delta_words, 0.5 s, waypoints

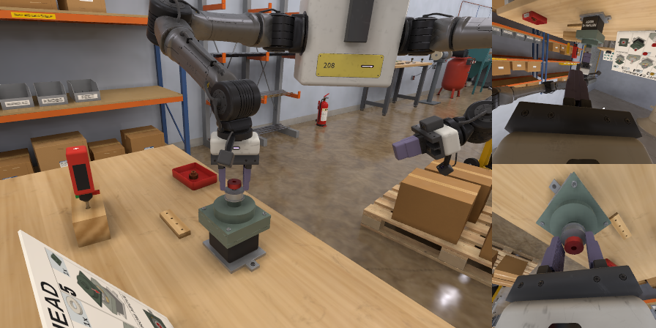R -18 285 550, 0 100 0, -100 0 -7, 37. L 363 236 628, -91 42 4, -5 0 -100, 0. Base. Camera 467, 1 41 91, 100 -2 0

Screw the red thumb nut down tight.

R right 0 cw 1 close 37 L right 0 open 1 B500500500
